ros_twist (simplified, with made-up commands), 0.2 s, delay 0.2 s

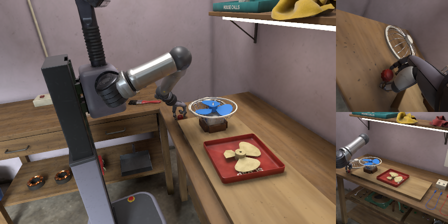R 419 40 15, 1 0 -100, 99 13 1, 28, tips 12 11 104, 13 67 105, 5 36 62, -8 34 55. Camera -14 -981 588, 30 85 -44, 92 -38 -9

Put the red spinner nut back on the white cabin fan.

twist: {linear: {x: 0.000, y: 0.000, z: 0.000}, angular: {x: 0.00, y: 0.00, z: 0.00}}
gripper: {position: 0.017}
thumb: {thumb_x: 0.001, thumb_y: 0.016, thumb_z: 0.000}
index: {index_x: 0.000, index_y: -0.022, index_z: 0.000}
middle: {middle_x: 0.000, middle_y: 0.000, middle_z: 0.000}
ring: {ring_x: 0.000, ring_y: 0.000, ring_z: 0.000}
